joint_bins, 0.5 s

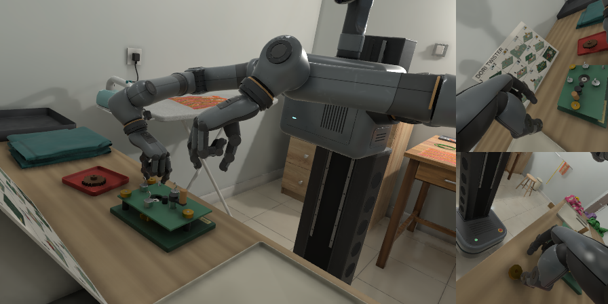R joints 32 71 -36 104 112 -81 -80, 475 -263 29, 0 1 -100, -34 94 1, 21, tips 17 20 124, 26 72 125, 6 43 75, -13 40 66. L joints 77 69 -68 127 66 -64 55, 547 64 207, 0 1 -100, -89 45 0, 17, tips 16 -23 123, 26 -70 125, 6 -43 75, -13 -40 67. Torso joints 596. Camera 917 500 426, -65 -69 -32, -75 65 13

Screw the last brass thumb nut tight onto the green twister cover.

114 142 142 134 139 136 112 57 128 128 128 128 128 128 128 128 128 128 128 128 128 128 128 128 128 128 128 48 128 128 128 128 128 128 128 128 128 128 128 128 128
